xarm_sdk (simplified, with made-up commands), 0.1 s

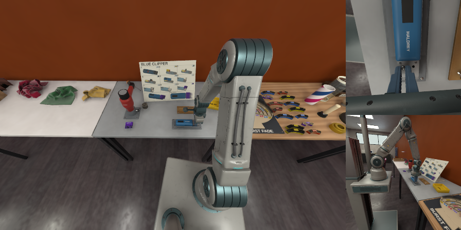R 453 72 40, 1 0 -100, 98 19 1, 7. Base. Camera -4 162 730, 58 9 -81, 16 -99 0
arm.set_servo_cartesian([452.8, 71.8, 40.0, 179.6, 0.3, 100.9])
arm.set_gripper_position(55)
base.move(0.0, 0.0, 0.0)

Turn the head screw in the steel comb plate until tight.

arm.set_servo_cartesian([449.3, 72.3, 39.9, 179.7, 0.1, 68.8])
arm.set_gripper_position(0)
base.move(0.2, 0.0, 0.0)
